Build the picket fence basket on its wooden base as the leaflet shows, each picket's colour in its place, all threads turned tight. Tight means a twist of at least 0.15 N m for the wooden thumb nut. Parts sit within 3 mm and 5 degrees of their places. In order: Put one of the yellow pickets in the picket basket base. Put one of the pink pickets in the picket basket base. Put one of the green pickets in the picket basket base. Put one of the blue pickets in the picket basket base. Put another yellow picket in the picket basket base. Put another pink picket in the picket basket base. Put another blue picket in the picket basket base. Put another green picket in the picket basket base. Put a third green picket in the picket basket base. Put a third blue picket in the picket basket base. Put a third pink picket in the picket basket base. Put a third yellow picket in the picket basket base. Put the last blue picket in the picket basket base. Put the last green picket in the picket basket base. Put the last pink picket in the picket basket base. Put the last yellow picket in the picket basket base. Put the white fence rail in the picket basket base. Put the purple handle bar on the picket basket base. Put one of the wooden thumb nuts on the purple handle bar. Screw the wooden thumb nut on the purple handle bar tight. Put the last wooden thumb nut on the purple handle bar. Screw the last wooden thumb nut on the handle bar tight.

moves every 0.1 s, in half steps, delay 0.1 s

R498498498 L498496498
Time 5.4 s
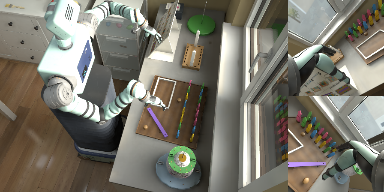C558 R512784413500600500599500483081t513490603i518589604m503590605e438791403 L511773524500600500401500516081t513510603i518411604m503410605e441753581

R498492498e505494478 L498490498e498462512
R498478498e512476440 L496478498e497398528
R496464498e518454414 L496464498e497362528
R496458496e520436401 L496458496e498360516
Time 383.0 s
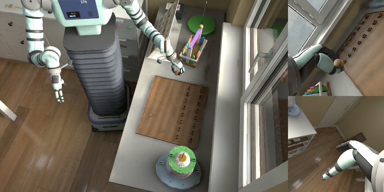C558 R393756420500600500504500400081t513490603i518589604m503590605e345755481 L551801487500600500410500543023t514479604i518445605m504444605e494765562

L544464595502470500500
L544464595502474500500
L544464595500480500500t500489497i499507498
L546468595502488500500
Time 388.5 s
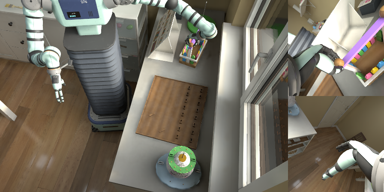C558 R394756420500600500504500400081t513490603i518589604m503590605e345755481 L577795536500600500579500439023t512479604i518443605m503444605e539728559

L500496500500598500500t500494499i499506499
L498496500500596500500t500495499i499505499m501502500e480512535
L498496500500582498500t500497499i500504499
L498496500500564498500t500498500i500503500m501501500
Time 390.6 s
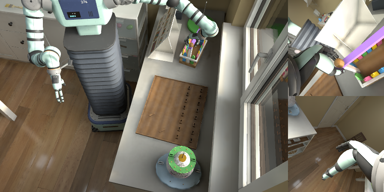C558 R394756420500600500504500400081t513490603i518589604m503590605e345755481 L577795536500600501596500471037t513485605i518436605m504436605e541723559

L496496503498406498500
L496498503498406498500
L496498503500406500500
L496496503500406500500
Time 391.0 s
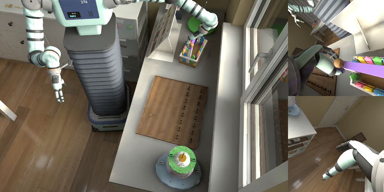C558 R394756420500600500504500400081t513490603i518589604m503590605e345755481 L577795536500600500590500543037t513485605i518436605m504436605e538723568

L496496501498406498500e448512574
L496498501498406498500
L496496501500406498500e436510568
L496496499500408498500
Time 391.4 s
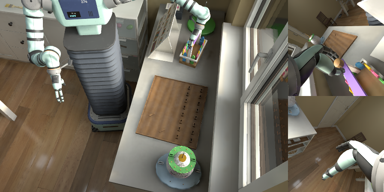C558 R394756420500600500504500400081t513490603i518589604m503590605e345755481 L577795536499600501538500592037t513485605i518436605m504436605e527724583

L496496499499420496500
L496496499499436496500e458502535
L497496496498464498500
L497496496498488498500
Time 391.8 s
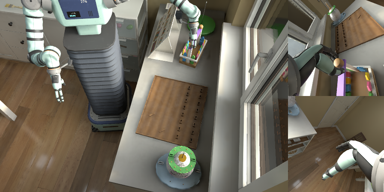C558 R393756421500600500504500400081t513490603i518589604m503590605e345755481 L576795536499600501477499597037t513485605i518436605m504436605e517724594

L498498498
hold
hold
hold
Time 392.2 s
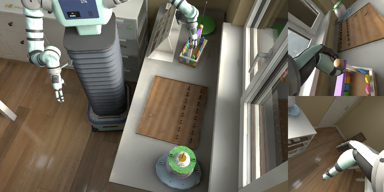C558 R394756420500600500504500400081t513490603i518589604m503590605e345755481 L577795536500600500472500596037t513485605i518436605m504436605e515724595

L498498502500502500500t500494500i500505500m500505500
L498498502500504500500
L498498500500504500500t500494500i500505500m500505500
L500498500502504500500t500498500i500501500m499500500
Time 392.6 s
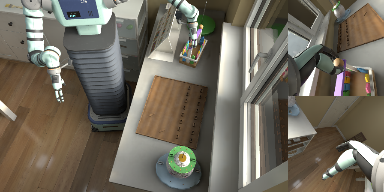C558 R393756420500600500504500400081t513490603i518589604m503590605e345755481 L576795536500600500474500597028t513481605i518440605m504440605e515724594

L500496500502504500500t500495499i500504499m500501500
L498496498500506500500t501491497i500506498m500502499
L498496498500508500500t501490497i500507498m500503499
L498496500500514498500t501490497i499507498m500503499
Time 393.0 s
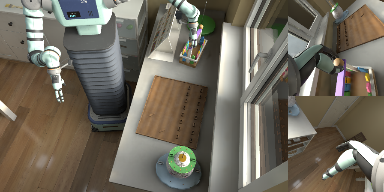C558 R394756420500600500504500400081t513490603i518589604m503590605e345755481 L577795536499600500478500598024t513478604i518441605m503441605e516725594

L498496500500534500500i499507499
L498496500500556500500t500491498
L498496498500574500500
L498496500500588500500i500508498
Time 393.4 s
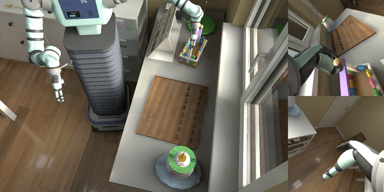C558 R393756420500600500504500400081t513490603i518589604m503590605e345755481 L577795537500600500510500599023t513477604i517441605m503442605e519727590

L500496500500594500500
L500496500502594500500
L500496498502594500500
L500496500502594500500
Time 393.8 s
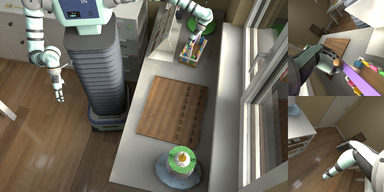C558 R394756420500600500504500400081t513490603i518589604m503590605e345755481 L577795537500600499573500568023t513477604i518442605m503442605e531727576

L498496500502594500500
L498496500504594499500
L500496500504594499500
L498496500502594500500
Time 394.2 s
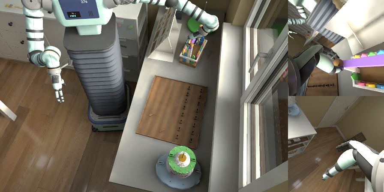C558 R394756420500600500504500400081t513490603i518589604m503590605e345755481 L577795537500600499600500503023t513478604i518443605m503442605e538726563

L498496500502592500500
L498496500502594500500
L498496500502594498500e500500508
L498498500500592500500
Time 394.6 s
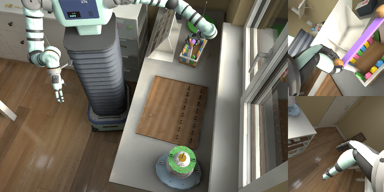C558 R394756420500600500504500400081t513490603i518589604m503590605e345755481 L577795536500600500577500436023t513478604i518442605m503442605e539727559

L496496501500592500500
L496496501500590500500
L498498500500580500500
L498496502500564500500t499490498i500506499
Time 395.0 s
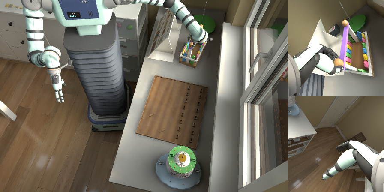C558 R394756420500600500504500400081t513490603i518589604m503590605e345755481 L577795536500600500518500402023t513478604i518443605m503442605e536729565

L496496503500538498500
hold
L498498502500500500500
Lt499492498i499504499
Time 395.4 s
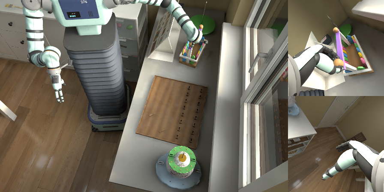C558 R394756420500600500504500400081t513490603i518589604m503590605e345755481 L577795536500600500494500400023t513478604i518443605m503442605e532732569

Lt499493498i500503499
Lt499495499i500502500m500501500
L496498503500496500500t500498500i500501500
L496496503500490500500t501500500i500499500m500499500
L498498502500468500500t500501500m500498500
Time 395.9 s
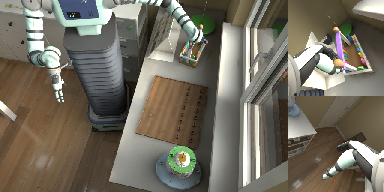C558 R394756420500600500504500400081t513490603i518589604m503590605e345755481 L577795536500600500495500400024t513479605i518443605m503442605e533732569

L498498500500444500500t500501500i500498500m500497500
L498496500500422500500t500501500i500497500m500497500
L498496502500408500500t500505500i500495500m500496500
L498494502500402498500t500504500e519486472
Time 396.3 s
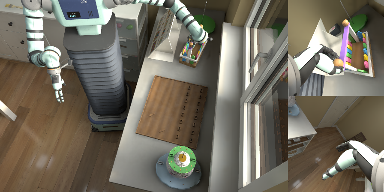C558 R394756420500600500504500400081t513490603i518589604m503590605e345755481 L577796536500600500535500406028t513481605i518441605m503439605e537728563

L498494500500402498500
L496496503498404500500
L496496503498402500500
L496496503500402500500
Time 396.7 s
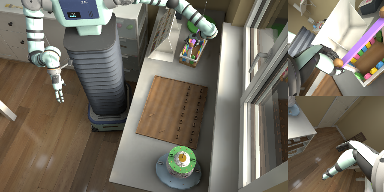C558 R394756420500600500504500400081t513490603i518589604m503590605e345756481 L577796536500600500590500456035t513485605i518437605m503436605e540725559

L496496503500404500500
L496496503500404500500
L496498503500404500500
L496498503500404498500
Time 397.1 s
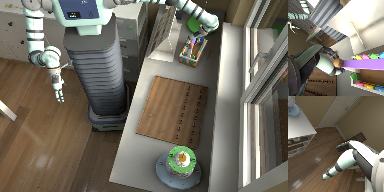C558 R394756420500600500504500400081t513490603i518589604m503590605e345756481 L577795536500600501598500521036t513485605i518437605m503436605e538724565

L494496501498402498500
L496496501498402498500
L496498501500402498500
L496498501500402498500
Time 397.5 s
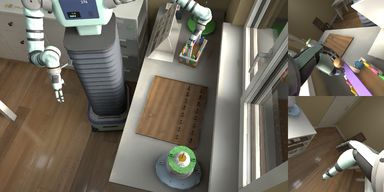C558 R394756420500600500504500400081t513490603i518589604m503590605e345756481 L577795536499600501548500588036t513485605i518437605m503436605e529724581

L496496501498406498500
L496496499497418496500e448500545
L496496499499434496500e451516530
L498496498499464496500
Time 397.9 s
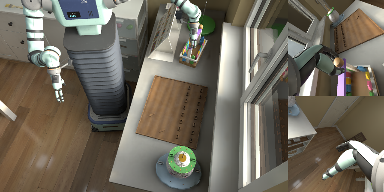C558 R393756421500600500504500400081t513490603i518589604m503590605e345755481 L577796537499600501486499599036t513485605i518437605m503436605e518723594

hold
L498498498500500500500
L498496498500500500500
hold
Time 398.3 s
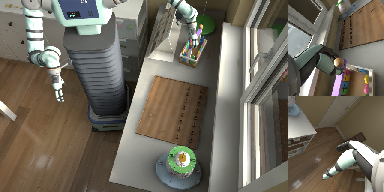C558 R394756420500600500504500400081t513490603i518589604m503590605e345755481 L577796536500600500463500593036t513485605i518437605m503436605e514724595

hold
L496496499500502500500t500495500i500502501m500502501
L496498501500504500500t500494500i500504501m500504501
L498498500500504500500i500505500m500505500
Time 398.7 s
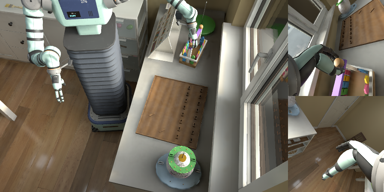C558 R394756420500600500504500400081t513490603i518589604m503590605e345755481 L577795536500600500464500593035t513484605i518437605m503437605e514724596

L498496498500504500500t500498500i500503500m500501500
L498496498500504500500t500495499i499505499m500502499
L498496500500506500500t501492498i499506498m500502499
L498496500500508500500t500495499i500504499m500501500
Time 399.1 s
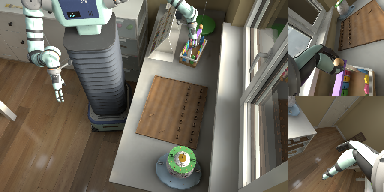C558 R394756420500600500504500400081t513490603i518589604m503590605e345755481 L577795536500600500466500594026t513479605i518441606m503440605e514724595

L498496500500512500500t500495499i500504499m500501500
L498496500500532500500i500505499
L498498500502556500500t500495499
L500498500502578500500t500494499i500506499m500502500
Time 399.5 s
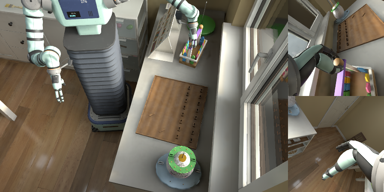C558 R394756420500600500504500400081t513490603i518589604m503590605e345755481 L576795537499600500475500597024t513478604i518441605m503441605e516726593

L500496500500590500500t500493498i500507498m500502499
L500496500500596500500t500492498
L498498500500598500500m501502499
L498496500502596500500t500491498i499507499
